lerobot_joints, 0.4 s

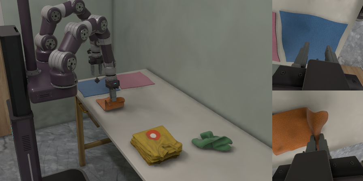R joints -31 42 30 92 -26 23 56, 387 -34 859, 2 -19 -98, 1 -98 19, 11. L joints 14 18 47 93 0 23 -102, 393 271 921, -1 0 -100, -100 -2 1, 44. Torso joints 772. Base. Camera -237 -1480 1648, 43 80 -42, 89 -46 3
{"right_j1.pos": -31.4, "right_j2.pos": 42.0, "right_j3.pos": 30.1, "right_j4.pos": 91.9, "right_j5.pos": -26.1, "right_j6.pos": 22.8, "right_j7.pos": 55.7, "right_grip.pos": 12, "left_j1.pos": 13.7, "left_j2.pos": 18.2, "left_j3.pos": 46.6, "left_j4.pos": 92.9, "left_j5.pos": -0.4, "left_j6.pos": 22.7, "left_j7.pos": -102.1, "left_grip.pos": 47, "t1.pos": 772.4, "forward.pos": 0.0, "left.pos": 0.0, "turn_left.pos": 0.0}

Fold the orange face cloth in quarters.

{"right_j1.pos": -38.8, "right_j2.pos": 46.6, "right_j3.pos": 26.1, "right_j4.pos": 84.9, "right_j5.pos": -24.2, "right_j6.pos": 34.6, "right_j7.pos": 60.3, "right_grip.pos": 7, "left_j1.pos": 13.8, "left_j2.pos": 18.3, "left_j3.pos": 46.6, "left_j4.pos": 92.8, "left_j5.pos": -0.3, "left_j6.pos": 22.7, "left_j7.pos": -102.2, "left_grip.pos": 47, "t1.pos": 772.4, "forward.pos": 0.0, "left.pos": 0.0, "turn_left.pos": 0.0}
